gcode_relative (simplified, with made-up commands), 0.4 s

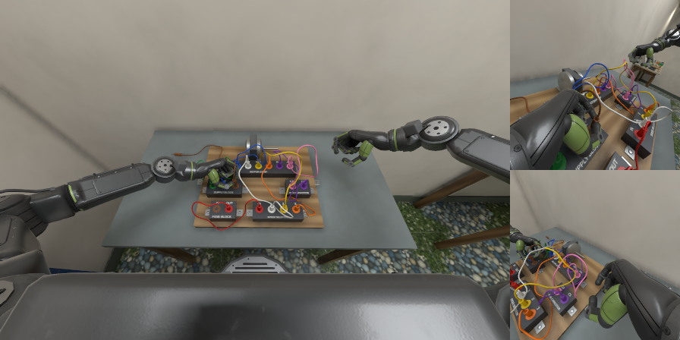R 428 -263 152, -25 54 -80, 91 40 -1, 12, tips 17 28 106, 17 66 108, 6 44 74, -10 41 66, -21 39 60. L 388 65 71, -36 -72 -59, -86 50 -9, 2, tips 18 -34 108, 19 -57 109, 7 -45 62, -10 -44 56, -22 -42 51. Base. Head 0 56. Camera 92 -1 587, 56 0 -83, 0 -100 0

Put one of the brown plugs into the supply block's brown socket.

T1 G91 G1 X0.0 Y0.0 Z0.0 A0.0 B0.0 C0.0 S11.9
T2 G91 G1 X0.0 Y0.0 Z0.0 A0.0 B0.0 C0.0 S0.0
T2 M100 (thumb) 0.1 -1.0 -0.6
